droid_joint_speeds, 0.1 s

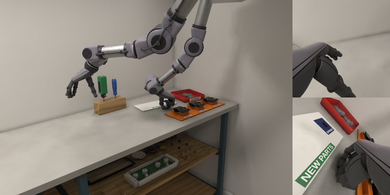R joints 7 1 43 -22 -83 141, 264 -369 797, -9 6 -99, -70 -71 2, 0, tips 15 39 108, 21 52 109, 5 44 72, -11 40 64, -27 38 57. L joints 29 -15 55 160 49 -169, 623 5 996, 0 0 -100, -100 0 0, 96, tips 15 12 123, 26 -105 124, 5 -106 125, -16 -106 122, -40 -102 103. Torso joints 788. Base. Camera 114 1005 1298, 19 -94 -29, -98 -19 -3

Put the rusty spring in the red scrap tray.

[-0.03, 0.00, 0.08, 0.01, -0.05, -0.02, 1.00, 0.000, 0.000, 0.000, 0.000, 0.000, 0.000, 0.000, 0.004, -0.010, 0.000, -0.004, -0.009, 0.000, 0.000, -0.014, 0.01, 0.00, -0.01, 0.00, 0.00, 0.00, 0.00, 0.000, 0.000, 0.000, 0.000, 0.000, 0.000, 0.000, 0.000, 0.000, 0.000, 0.000, 0.000, 0.000, 0.000, 0.000, 0.000, 0.000, 0.000, 0.00]
